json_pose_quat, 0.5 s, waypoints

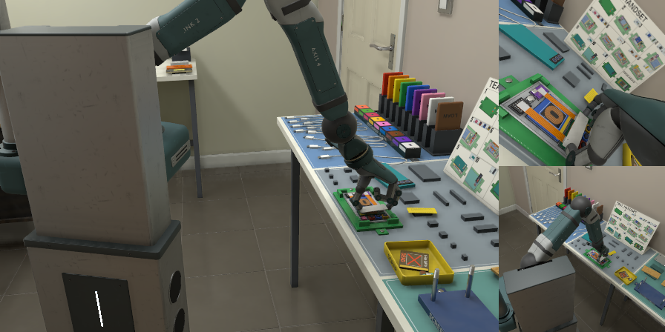R 241 -511 27, -2 7 -100, 30 -95 -7, 38, tips 15 10 117, 15 82 116, 6 44 68. Base. Camera -829 -454 573, 90 21 -38, 21 -98 -3
{"arm": {"position": [0.241, -0.511, 0.027], "rotation": [0.036, -0.988, -0.151, 0.003], "gripper": 0.038, "thumb": [0.015, 0.010, 0.117], "index": [0.015, 0.082, 0.116], "middle": [0.006, 0.044, 0.068]}, "base": [0.000, 0.000, 0.000]}

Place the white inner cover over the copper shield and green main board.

{"arm": {"position": [0.242, -0.509, 0.025], "gripper": 0.036, "thumb": [0.015, 0.010, 0.118], "index": [0.015, 0.082, 0.117], "middle": [0.006, 0.044, 0.069]}}
